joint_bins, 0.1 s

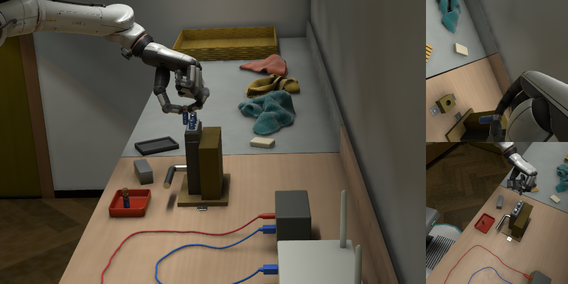R joints -44 35 69 -73 79 27, 676 354 170, 8 -47 -88, 100 6 6, 1, tips 25 50 154, 26 80 156, 9 64 89, -14 60 79, -31 59 72. Torso joints 428. Camera 529 -1362 734, 11 93 -35, 99 -14 -5

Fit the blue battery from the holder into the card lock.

130 119 134 127 132 125 0 128 128 128 128 128 128 128 128 128 128 128 128 128 128 128 128
